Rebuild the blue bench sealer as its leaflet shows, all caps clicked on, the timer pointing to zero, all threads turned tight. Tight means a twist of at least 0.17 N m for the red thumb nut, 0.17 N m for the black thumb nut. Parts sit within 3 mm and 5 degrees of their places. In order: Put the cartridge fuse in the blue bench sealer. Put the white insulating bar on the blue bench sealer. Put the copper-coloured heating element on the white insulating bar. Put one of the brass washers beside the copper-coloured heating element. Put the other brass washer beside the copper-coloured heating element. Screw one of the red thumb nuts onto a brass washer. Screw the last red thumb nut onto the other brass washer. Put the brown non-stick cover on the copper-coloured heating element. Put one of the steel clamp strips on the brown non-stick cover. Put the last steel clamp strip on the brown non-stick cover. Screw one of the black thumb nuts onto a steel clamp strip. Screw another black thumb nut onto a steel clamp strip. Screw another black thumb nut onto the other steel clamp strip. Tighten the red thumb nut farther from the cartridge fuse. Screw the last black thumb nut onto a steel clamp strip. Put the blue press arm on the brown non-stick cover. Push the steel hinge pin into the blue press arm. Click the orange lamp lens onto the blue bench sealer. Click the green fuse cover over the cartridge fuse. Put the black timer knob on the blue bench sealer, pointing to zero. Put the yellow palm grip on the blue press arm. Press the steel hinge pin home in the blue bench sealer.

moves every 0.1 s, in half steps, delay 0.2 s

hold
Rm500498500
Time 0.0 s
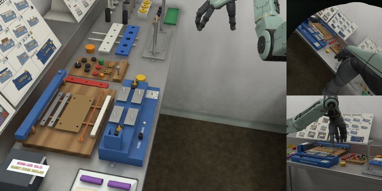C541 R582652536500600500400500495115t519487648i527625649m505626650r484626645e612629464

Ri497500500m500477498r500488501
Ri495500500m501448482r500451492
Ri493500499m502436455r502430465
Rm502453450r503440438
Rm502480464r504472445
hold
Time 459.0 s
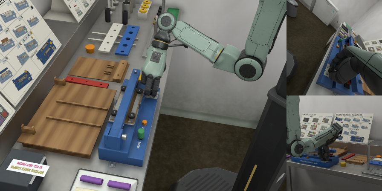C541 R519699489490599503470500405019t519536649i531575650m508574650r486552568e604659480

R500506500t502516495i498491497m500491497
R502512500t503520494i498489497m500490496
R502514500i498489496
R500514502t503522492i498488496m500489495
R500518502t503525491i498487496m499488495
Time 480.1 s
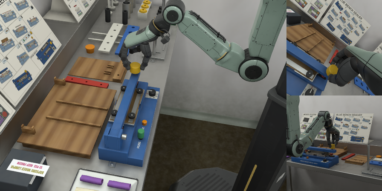C541 R501676498500600500402500519033t519530648i532581650m508582649r486552568e605659479

R498504500
R496500500
R498500498
R500500496
R504500496t505529491i497484495
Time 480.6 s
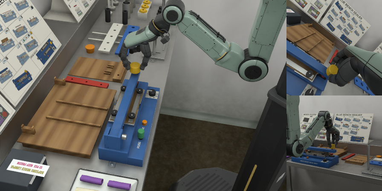C541 R500676498500600500402500519033t519530648i532581650m508582649r486552568e605659479

R506502497
R504502502
R504500504
R503500506
R499500506
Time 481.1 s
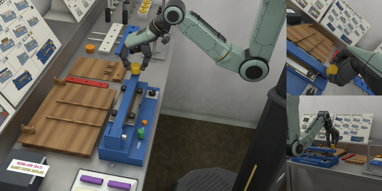C541 R501676497500600500402500519033t520530649i531582650m508582649r486552568e606659479

R496500504
R494500503
R494502501
R496502496
R500504496t502529491
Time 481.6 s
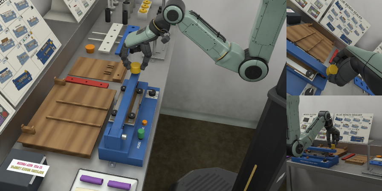C541 R501676498500600500402500519033t521530649i531582650m508582649r486552568e605659479

R504506498
R504504500
hold
hold
R500506500
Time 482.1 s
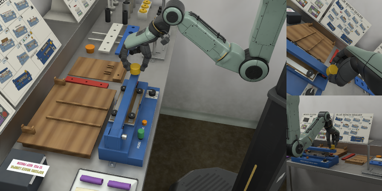C541 R501677497500600500402500519033t520530649i531581650m508582649r486552568e606659479

R500512500
R500514500
R502514500
R502516500
R502520500
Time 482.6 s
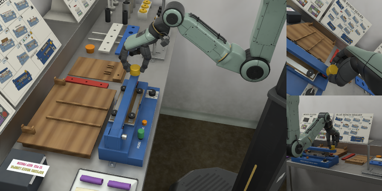C541 R501679497500600500402500519033t520530649i531581650m508582649r486552568e607659479

R502526500
R502528500
R502528500
hold
hold
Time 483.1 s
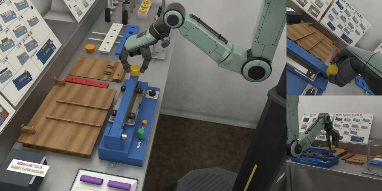C541 R501680498499600500402499519033t519529648i531581650m508581649r486552568e607659479

R502518500
R502510500
R500502500
R502496500
R502490500
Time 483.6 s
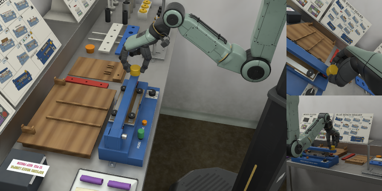C541 R501679498500600500402500519033t519529648i531581650m508581649r486552568e607659479

R502486500
hold
hold
hold
R498500500
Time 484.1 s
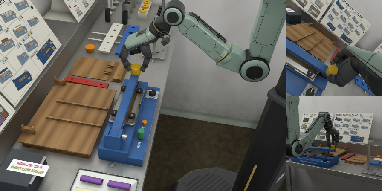C541 R501678497500600500402500519033t520529648i531581650m508581649r486552568e606659479

R498504500
R500506500
R502506500
R500504500
hold
hold
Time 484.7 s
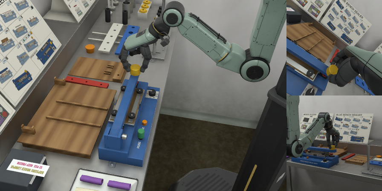C541 R501679498500600500402500519033t520529648i531581650m508581649r486552568e607659479

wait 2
Rt501515497i499492498m500494498
Rt501500500i500499500m500499500
Rt500499500i500501500m500501500
hold
Rt500500499i500501500m500501500
Ri500501500m500501500
Rt500496500i500505500m500505500r500500501
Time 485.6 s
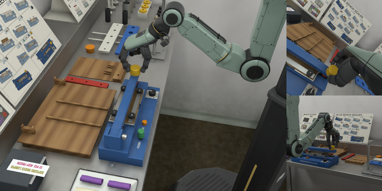C541 R501679497500600500402500519038t519526648i531583650m508583649r486552568e607659479

Rt500492500i499510500m500510500r500498505
Rm500510500r500499506
Rt500496500m500505500r500499506
Rr500499506
Rr500498505
R502492500r500498504
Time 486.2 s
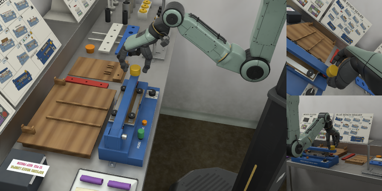C541 R501679497500600500402500519055t519519648i530593650m508594649r486550574e607659479

R502478500
R500468504
R501466512
R505468506500498500500
R513470486500496500500
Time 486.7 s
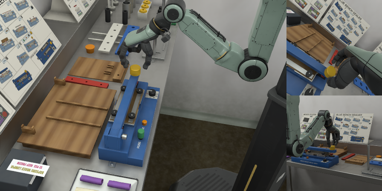C541 R501674498500600500402500519055t519519648i530593650m508593649r486548579e605659479

R518462468500494500500
R523448457500492500500
R524448459500490498500
R518460466498492498500
R511476477498494498500
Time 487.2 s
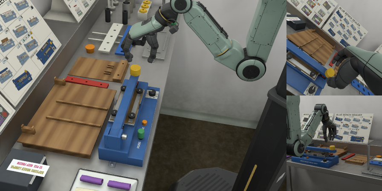C541 R505663492499600501401499514055t519519648i530593650m508593649r486548579e603659480

R507490489
hold
hold
R500500500500500500500
R497500490t500496501i500504500m500504501
R491504471500502500500t500493501i500507500m500507501
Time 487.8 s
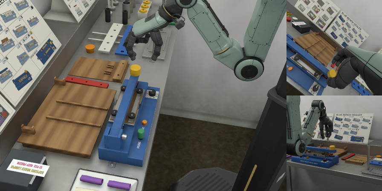C541 R508658487500600500401500510055t519519648i530593650m508593649r486548579e601659480

R486508449t500490500i500510500m500510500
R480514430500502500500t500491500i500509500m500509500
R477522418
R474528410500502500500
R473530404498504500500
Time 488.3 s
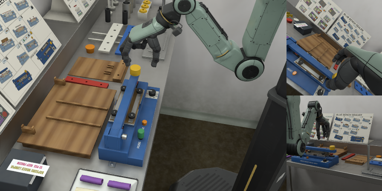C541 R505660477500600500401500512075t519509649i530603650m508603650r486548579e600659479

R473532404498504502500
R475534404
R475532404498502500500
R473532406498504500500
R471532407498504502500
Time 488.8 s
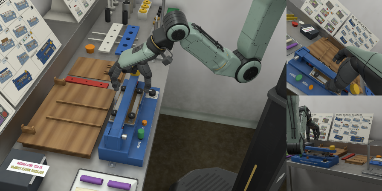C541 R497669451500600501401500515080t519506649i530605650m508606650r486548579e595658476

R473528408
R476524414498502500500
R479518426498502500500
R485510443498502500500
R490504465
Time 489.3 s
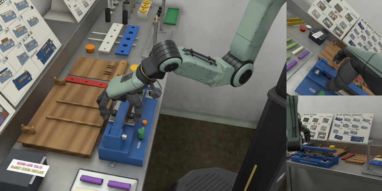C541 R489677426500600501402500518080t519506649i530605650m508606650r486548579e585656467

R496500486
hold
hold
hold
hold
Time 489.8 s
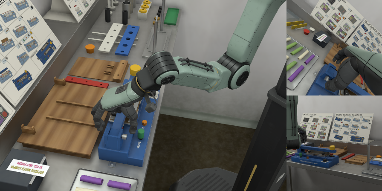C541 R487678417500600500402500519080t519506649i530605650m508606650r486548579e581655463

R500514500
R500528500
R500532502
R500526502
R500522500
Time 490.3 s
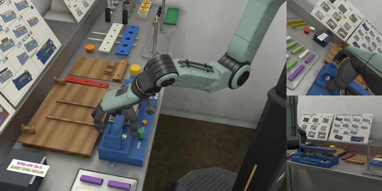C541 R487681417500600500402500519080t519506649i530605650m508606650r486548579e582655463

R500516500
R500508500
R500504500
hold
hold
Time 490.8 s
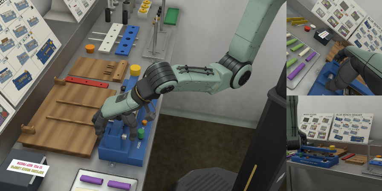C541 R487687417500600500402500519080t519506649i530605650m508606650r486548579e584656464

Rt500501500i500499500m500498500
Rt500504500i500496500m500495500
hold
Rt500504500i500496500m500495500
Rt500503500i500495500m500495500
Rt500503500m500495500
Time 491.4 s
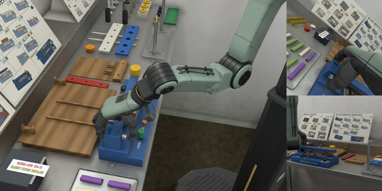C541 R487687417500600500402500519073t519510649i530602650m508601650r486548579e584656464

Rt500504500i501500500m500500499
Ri500501500
Rt500504500i500501500
Rt500504500
Rt500504500
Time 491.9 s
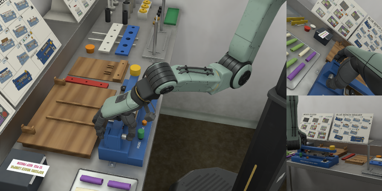C541 R487687417500600500402500519067t519514649i531600650m508600650r486548579e584656464

Rt500504500
Rt500499500
Rt500504499i500497500m500497500r500500499
Rt501511499i500494500m500494500r500500497
Rt501518497i499491499m499491499r500500496
Rt501518497i499491499
Rt501519497i499490499m500490498r500500497
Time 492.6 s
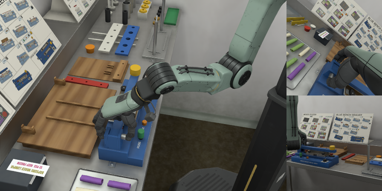C541 R487687417500600500402500519062t520518649i531599650m508599650r486548577e584656464

Rr500500497
Rr500501497
Rr500501497
R500498500t501519497r500501497
Rr500501497
Rr500501497
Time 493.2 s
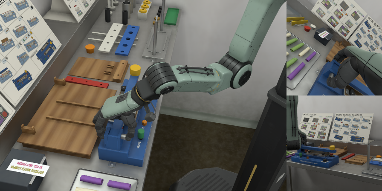C541 R487687417500600500402500519061t519519648i530599650m509599649r486549572e584656464

Rr500501498
Rr500502498
hold
hold
hold
hold
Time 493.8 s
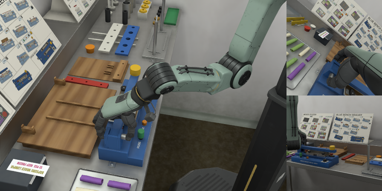C541 R487687417500600500402500519062t519518649i531599650m508599650r486552567e584656464

hold
hold
hold
hold
hold
hold
hold
hold
hold
hold
hold
Rm499490498
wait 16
Rm500490498
hold
hold
hold
Rt500516498i500491500m500491499
Rt500507500i500496500m500496500
Rt500499500i500501500m500501500
hold
Ri500501500m500501500
Rt500500499i500501500m500501500
Rt500498500i500502500m500502500
Rt500493500i500506500m500506500r500499502
Rt500490500i500506500m500506500r500497507
Rt500493500i500504500m500504500r500497508
Ri500500499m500501500r500498508
Ri500499500m500499500r500499506
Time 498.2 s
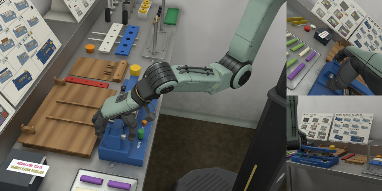C541 R487687417500600500402500519078t519509648i531606650m508606650r486550572e584656464

Ri500499500
R500488502
R500470502
R501462506r500500501
R504462514
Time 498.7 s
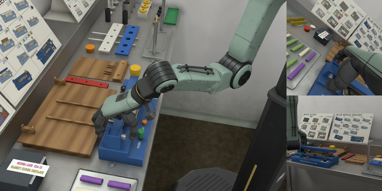C541 R487685417500600500402500519079t519507648i531605650m508606650r486548579e583656464

R510466517
R516470518502498500500
R523464522502494500500
R527454525500492500500
R531448527500494498500
